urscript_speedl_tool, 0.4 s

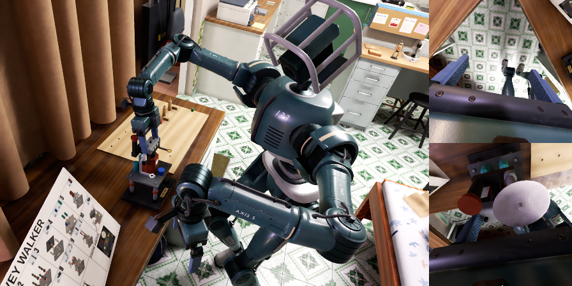R -121 689 829, 17 98 -5, 28 0 96, 71. L 26 639 414, 0 100 0, -37 0 93, 110. Base. Camera 930, 9 62 78, 99 -15 0

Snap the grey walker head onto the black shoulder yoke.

speedl(in_tool([-0.003, -0.001, -0.012, 0.00, 0.00, 0.00]), a=5) # right
rq_move(114) # right
speedl(in_tool([0.000, 0.000, 0.000, 0.00, 0.00, 0.00]), a=5) # left
rq_move(0) # left
set_base([0.000, 0.000, 0.000])
